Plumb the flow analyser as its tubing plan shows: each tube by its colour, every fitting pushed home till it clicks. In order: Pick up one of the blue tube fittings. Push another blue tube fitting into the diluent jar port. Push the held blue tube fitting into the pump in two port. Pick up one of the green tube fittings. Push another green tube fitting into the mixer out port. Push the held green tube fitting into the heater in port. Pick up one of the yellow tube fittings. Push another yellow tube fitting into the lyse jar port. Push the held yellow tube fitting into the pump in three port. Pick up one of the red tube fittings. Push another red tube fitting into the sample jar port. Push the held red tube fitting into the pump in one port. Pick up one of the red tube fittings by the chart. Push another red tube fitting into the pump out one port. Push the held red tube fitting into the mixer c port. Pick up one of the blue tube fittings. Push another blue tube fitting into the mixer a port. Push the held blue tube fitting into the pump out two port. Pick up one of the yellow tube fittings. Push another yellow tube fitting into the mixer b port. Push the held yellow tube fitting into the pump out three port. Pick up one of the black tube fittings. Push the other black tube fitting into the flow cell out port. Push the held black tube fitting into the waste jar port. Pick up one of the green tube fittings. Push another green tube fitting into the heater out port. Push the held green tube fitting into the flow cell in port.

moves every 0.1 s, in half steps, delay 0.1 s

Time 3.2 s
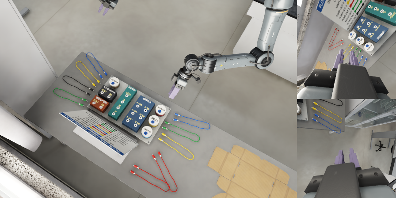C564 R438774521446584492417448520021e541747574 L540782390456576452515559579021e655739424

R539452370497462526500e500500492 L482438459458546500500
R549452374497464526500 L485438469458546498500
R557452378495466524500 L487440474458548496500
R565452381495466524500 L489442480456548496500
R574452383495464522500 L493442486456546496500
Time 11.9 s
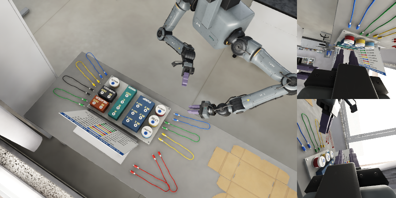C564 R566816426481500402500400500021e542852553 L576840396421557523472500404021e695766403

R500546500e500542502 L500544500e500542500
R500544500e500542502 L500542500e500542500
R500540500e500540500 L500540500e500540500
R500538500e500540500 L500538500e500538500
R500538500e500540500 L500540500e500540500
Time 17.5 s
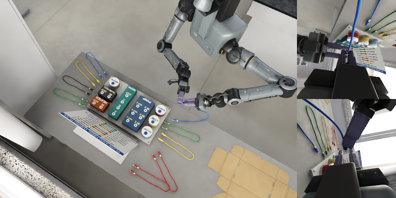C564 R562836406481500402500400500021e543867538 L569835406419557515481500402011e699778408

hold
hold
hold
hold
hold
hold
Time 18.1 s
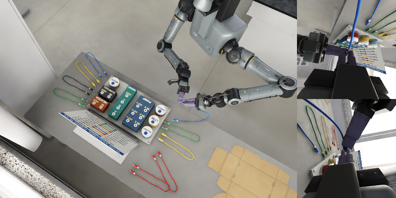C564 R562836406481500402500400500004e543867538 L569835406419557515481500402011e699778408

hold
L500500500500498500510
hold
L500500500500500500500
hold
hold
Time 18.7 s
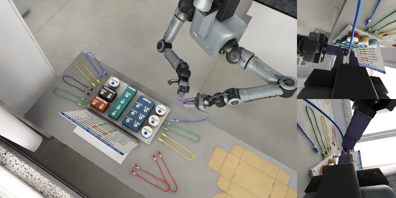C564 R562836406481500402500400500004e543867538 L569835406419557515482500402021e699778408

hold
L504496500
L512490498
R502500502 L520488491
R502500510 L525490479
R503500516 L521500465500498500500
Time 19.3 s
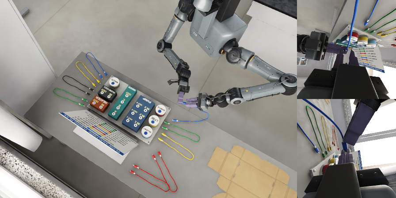C564 R562836407481500402500400500004e543867539 L573833404419557515482500402021e701773412

R503500516 L504522450
R503500514 L490546444500496500500
L488568450500496500500
L495582462500496500500
L501586474500494500500
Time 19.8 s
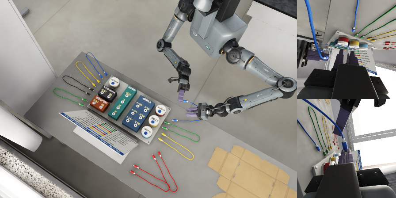C564 R563836409481500402500400500004e543868541 L573847391419557512485500401021e697781406

L503578484
L502558490500496500500
L500536494
hold
hold
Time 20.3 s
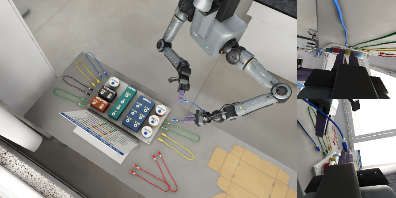C564 R563836409481500402500400500004e543868540 L573861388418557510488500401021e695787403

L502500500
hold
L496500500
L486504501500498500500
L472508503500496500500
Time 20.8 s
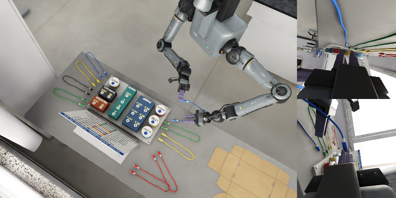C564 R563836409481500402500400500004e543868540 L572861388418557510488500401021e695789402

L456514506500494500500
L448518506500492500500
L454522506500494498500
L464522505498496498500
L478522503
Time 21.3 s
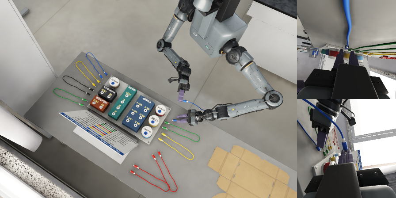C564 R563836409481500402500400500004e543868540 L560866390419558505493500400021e688804398

L490520500500498500500
L498514500
L500506500
hold
L500500500500500500479
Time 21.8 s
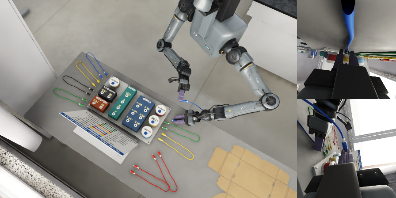C564 R563836409481500402500400500004e543868540 L559869390419558505494500400021e687807398

hold
hold
hold
hold
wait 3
R494496500498500494500 L500486500502498500500
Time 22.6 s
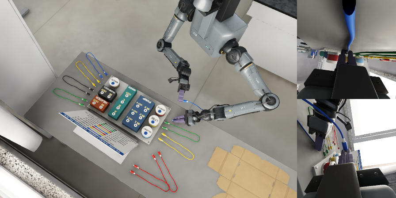C564 R563836409481500402500400500004e543868540 L559869390419558505494500400011e687806398

R488490502498500490500 L500466500506496500500
R484484503497498486500 L498446498514490497500
R482480503497498482500 L494428496524482495500
R476476503495500478500 L490416494538474493500
R470472503495500472500 L488412492548466490500
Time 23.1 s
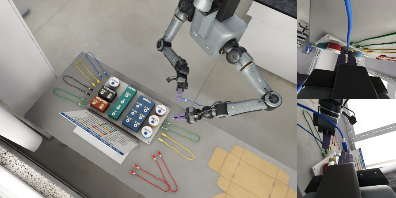C564 R558832410482500402485401503004e543869542 L558853389420559504509519402011e687802398

R464464505493500466500 L486412491554460488500
R460460506493498464500 L482414489558454488500
R458460506493498462500 L482418491560452488500e443526478
R458460506492498460500 L482418491559452486500e427518475
R458466506492500458500 L480418489557452486500
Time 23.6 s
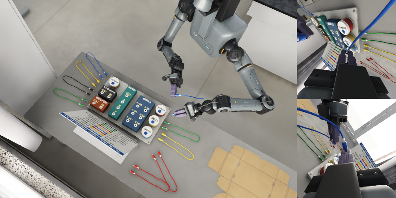C564 R547821412483499401451413509004e544869542 L553829386425566505549561438011e674808393

R456474506494500458500 L478424489555450486500e419490477
R454482506494498460500 L469438485555450486500e427464481
R454490508492498460500 L459452478555448486500e433452487
R454502508492500458500 L447474472553448486500e434448489
R454510506492500458500 L439494466551446486500e436450494
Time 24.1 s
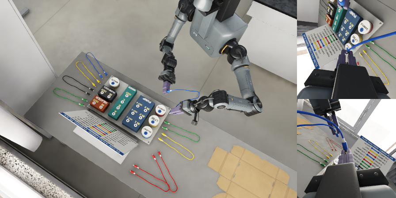C564 R535817413483500401421440514004e549871541 L543814381431572507572569506011e654799388

R454520506492498460500 L432504461549444486500e430448501
R454528508492498460500 L426510459549444486500e426446505
R454534506494500460500 L426514459549444486500e422446511
R456532506495500462500 L428516459547442486500e417452517
R460530506495498466500 L434526461545440486500e413468521
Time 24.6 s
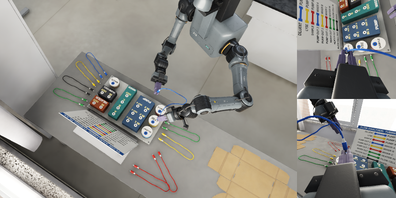C564 R522825415484500401404475516004e554873542 L524817370438578508559540571011e632784390

R464528505495498470500 L443542466544442486500
R470524505497500476500 L453566476542446488500
R478518503497500480500 L463586481536452489500
R482514503497500484500 L477592487526466491500
R488510502498500488500 L486584493516478495500
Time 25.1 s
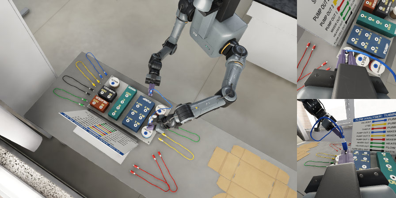C564 R514831416485499401401497515004e555874542 L512835363443582509521504598011e614788395

R494506500 L492566496508488498500
R498502500 L498544498504496500500
L500520498
L500504500500500500500
hold
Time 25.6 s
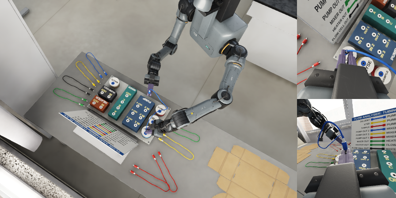C564 R514831416485499401401500515004e556874542 L511845362443582509515500599011e613794395

hold
hold
L500512500
L500524500
L500526500
L500524500
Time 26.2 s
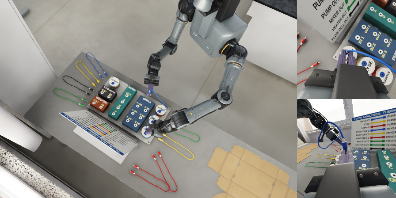C564 R514831416485499401401500515004e556874542 L511849362444582509515500599011e613796395

L500520500
L500516500
L502512498
L504516498
L506520500
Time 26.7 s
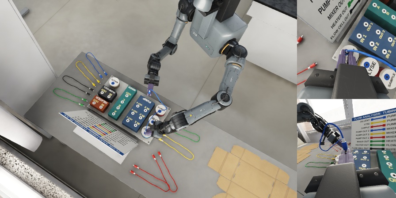C564 R513831416485499401401500515004e556874542 L511853362443582509515500599011e614798394

L508524500
L508526500
L510530500
hold
L510522500
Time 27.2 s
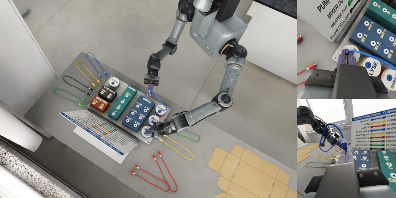C564 R513831416485499401401500515004e556874542 L511854362442581509516500599011e616800394

hold
hold
L504512500500498498500
L500502500500500500513
L500500500
hold
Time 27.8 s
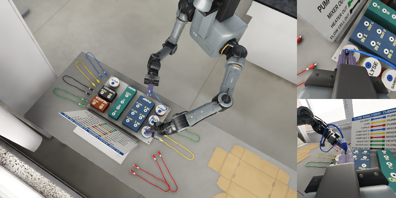C564 R514831416485500401401500515004e556874542 L511854362441580510516500599011e616800394

hold
hold
hold
L500498500
L506490500
L512478500
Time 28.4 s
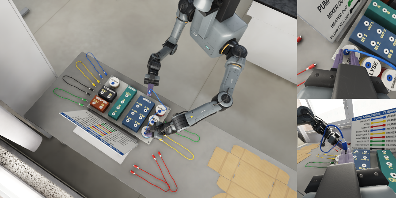C564 R513831416485499401401500515004e556874542 L512854362441581509516500599024e616799394

L522458501
L528442507
L525428525e538468489
L520420545500500498500
L512414562e528460495
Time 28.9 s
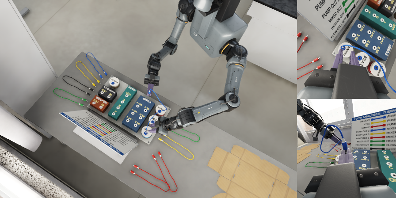C564 R514831416485499401401500515004e556873542 L518837368442581509515500599024e625793391

L507414574500500498500e524446499
L507418584500500498500e518440503
L511428588e516446505
L516442595500500498500e520454505
L518456601e516462505
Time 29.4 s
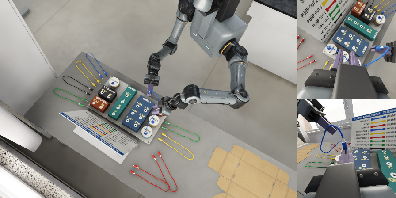C564 R514831416485499401401500515004e556873542 L521816391443582508515501599024e631778391

L518472603e514470505
L516486599e510474506
L505500582
L494512560
L489518534
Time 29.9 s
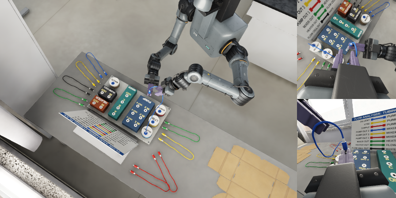C564 R514831416485499401401500515004e556873542 L524813415443582508515501599024e632774392

L488518512
L492512504
L496504500
hold
hold
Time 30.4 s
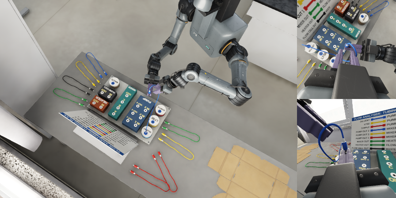C564 R514831416485499401401500515004e556873542 L522815417443582508515501599024e631775392

hold
hold
hold
L494506500
L488516502502500498500
L482524505
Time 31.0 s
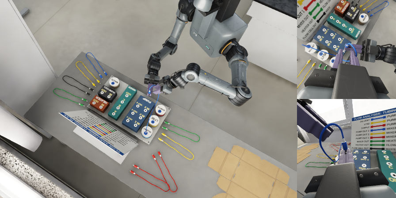C564 R514831416485499401401500515004e556873542 L521816417443582508515500599024e629775393

R500500500 L478528505
L480528503
L484524503
L490516502
L494510500
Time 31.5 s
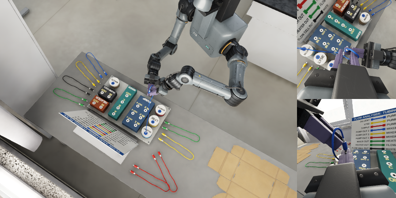C564 R514831416485499401401500515004e556873542 L516823418444582509515499599024e625778393

L496504500
hold
hold
L500500500500500500476
hold
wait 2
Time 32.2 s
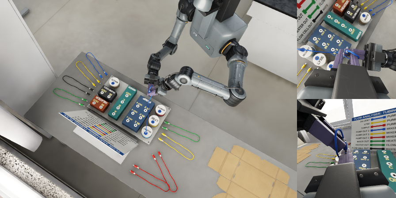C564 R514831416485499401401500515004e556873542 L515824418444582509515500599024e625778393

hold
hold
hold
hold
hold
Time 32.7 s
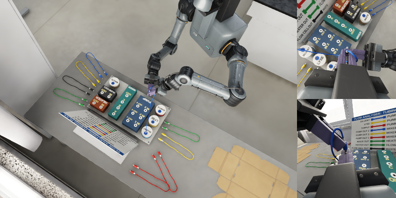C564 R514831416485499401401500515004e556873542 L515824418444582509515500599011e625778393

hold
hold
R500500500500500500516
hold
hold
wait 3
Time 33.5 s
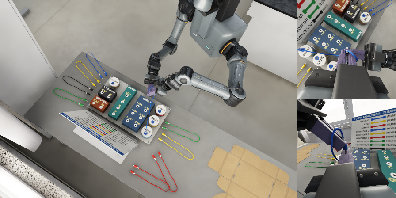C564 R514831416485499401401500515004e556873542 L515824418444582509515500599011e625778393

hold
hold
R500500502
R502500512 L500494498
R503500526 L498490494
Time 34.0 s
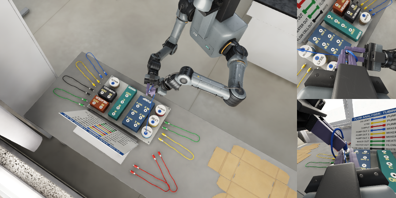C564 R514831417485499401401500515020e556874542 L515824418444582509515500599011e625778393

R506500542 L491492478
R508500550e515516531 L482502461
R506502542 L474518441e490502502
R505500528 L467530425
R502498512 L467536419
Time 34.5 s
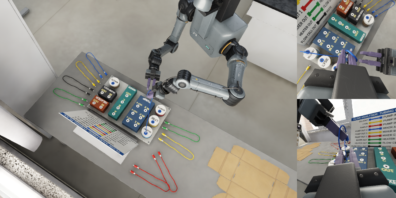C564 R515832428484500401401500516020e559877550 L511825407444582509515499599011e622778394

R500500502 L467544423
L473552435
L480558453
L487560470
L493556484
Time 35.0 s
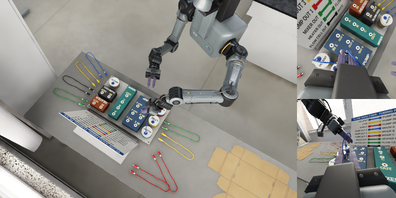C564 R516831428485499401401500515020e559877550 L503839390444582509515499599011e615785395

L498542492
L500526496
L500510500
hold
hold
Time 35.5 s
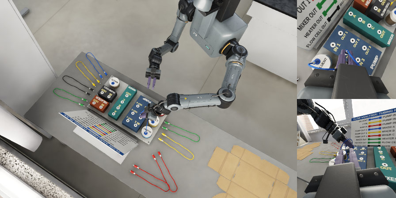C564 R516831428485499401401500515020e559877550 L503847388444582509515500599011e615789394

L500512500e502496500
L500524500e504504498
L498526502
L498526502500500502500
L500522500
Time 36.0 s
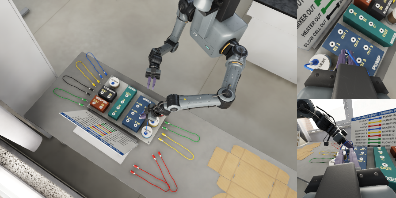C564 R516831428485499401401500515020e559877550 L503852388444582509515500599011e615791394

L502514498
L502514498
L506518498
L508522500
L508526500
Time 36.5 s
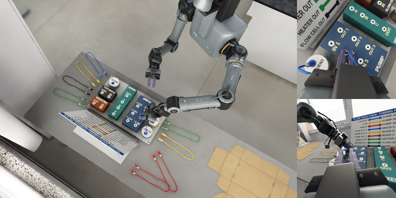C564 R515831428485499401401500515020e559877550 L503855388442581509515500599011e617793393

L510530500
L512534500
hold
R502500502 L510526500
hold
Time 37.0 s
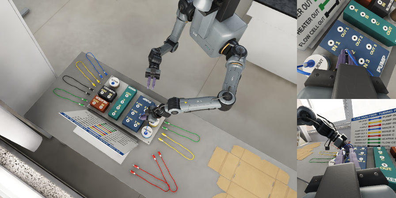C564 R515831428485499401401500515020e559877550 L503857388441580510516500599011e618794393

hold
L506514500500500496500
L502504500500500498513
L500502500500500500500
L500500500
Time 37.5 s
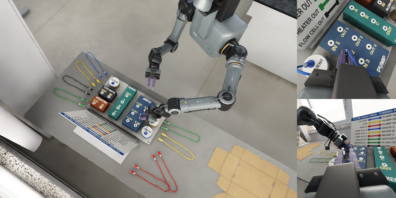C564 R516831429485499401401500515020e559877550 L503857388440580510516500599011e618794393

hold
L500500500
hold
L500498500
R504502498502500504500 L506490500
R508502496502500508500 L512480500500500500497
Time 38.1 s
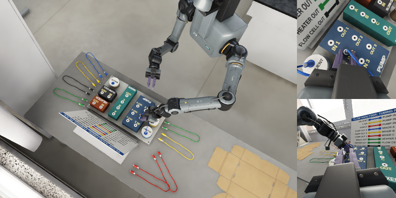C564 R516831429485500401401500515020e559877550 L503856388441580510516500599024e618794393

R514500493502500512500 L520462497
R518500493503500516500 L526442495
R520500491503500520500 L526416495502502504500e530460495
R524500489503500524500 L524396495504504506500
R530498487503502530500 L520378497502510510500
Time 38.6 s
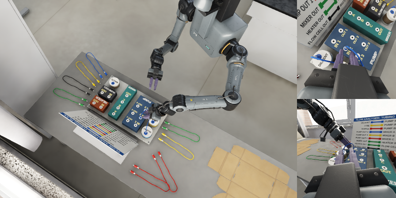C564 R520831427485500401402484515020e558877551 L509840387439578511516499599021e626785391

R531498485505502534500 L516370499497518514500
R533500483505500536500 L512372500487530517500
R535500483505500536500 L510380500475542519500e514450509
R535500485505502536500 L512402500465550523500e520456507
R535500485505502536500 L518430499457556526500
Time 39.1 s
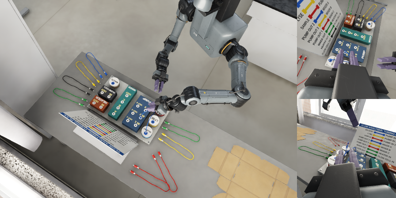C564 R529831422484499401413452514020e558877551 L513805387432570519542517589021e632773393

R537502483507500536500 L530468497451556526500
R537500483507500536500 L538498495449556526500
R535498485505502536500 L548524492449556526500
R535500485505502538500 L556542490447554528500
R537500485507500538500 L560550490447552530500
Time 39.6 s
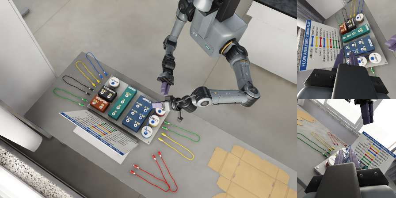C564 R539831417483500401435425512020e555876550 L523802386427563526568563538021e647777390

R537500483507500536500 L560550492447552530500
R535500483505502536500 L558550490445552528500
R535500483505502536500 L558550490443550528500
R535502483507500536500 L560552490441548526500e562522508
R537504483507500534500 L560554490441548524500e556516510
